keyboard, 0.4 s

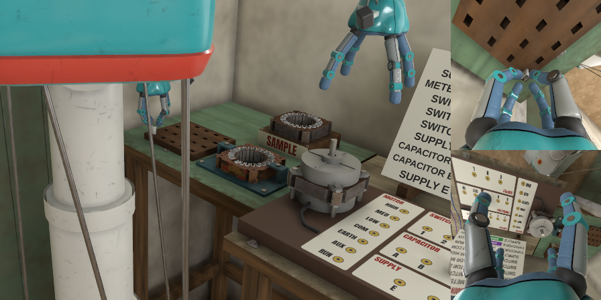R 231 212 780, 0 100 0, -28 0 96, 126, tips 0 -73 123, 72 0 123, 0 72 123, -72 0 123. L -154 479 1274, 3 100 1, 73 -1 -68, 20, tips 0 16 123, 16 0 123, 0 -17 123, -16 0 123. Base. Camera 534, 2 40 92, 100 -6 0

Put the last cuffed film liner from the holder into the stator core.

L> d1 f14 l1 x10 thumb 0 -4 0 index -5 0 0 middle 0 5 0 ring 4 0 0
